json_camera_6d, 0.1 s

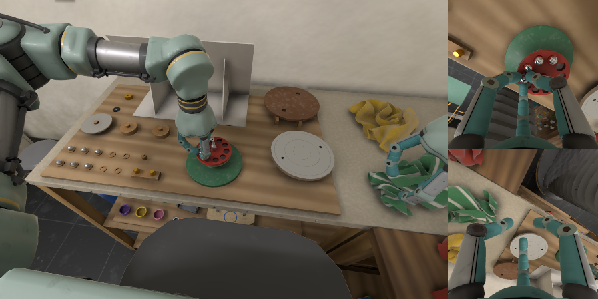R 332 60 352, 0 64 77, -99 -11 9, 40, tips 0 -28 146, 24 14 147, -24 14 147. L -64 2 527, 1 64 77, 53 -65 54, 11, tips 0 14 147, 11 -6 146, -12 -7 147. Base. Head 8 50. Camera 1357, 0 -64 -77
{"right": {"position": [0.332, 0.060, 0.352], "rotation": [-0.142, 0.760, -0.635, -0.990, -0.110, 0.090], "gripper": 0.040, "thumb": [0.000, -0.028, 0.146], "index": [0.024, 0.014, 0.147], "middle": [-0.024, 0.014, 0.147]}, "left": {"position": [-0.064, 0.002, 0.527], "rotation": [-0.847, -0.407, 0.343, 0.532, -0.654, 0.537], "gripper": 0.011, "thumb": [0.000, 0.014, 0.147], "index": [0.011, -0.006, 0.146], "middle": [-0.012, -0.007, 0.147]}, "base": [0.000, 0.000, 0.000], "head": [0.140, 0.874]}

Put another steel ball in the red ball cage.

{"right": {"position": [0.332, 0.060, 0.352], "rotation": [-0.142, 0.760, -0.635, -0.990, -0.109, 0.091], "gripper": 0.040, "thumb": [0.000, -0.028, 0.146], "index": [0.024, 0.014, 0.147], "middle": [-0.024, 0.014, 0.147]}, "left": {"position": [-0.064, 0.002, 0.527], "rotation": [-0.847, -0.407, 0.343, 0.532, -0.655, 0.537], "gripper": 0.000, "thumb": [0.000, 0.008, 0.145], "index": [0.006, -0.003, 0.144], "middle": [-0.006, -0.002, 0.144]}, "base": [0.000, 0.000, 0.000], "head": [0.139, 0.874]}
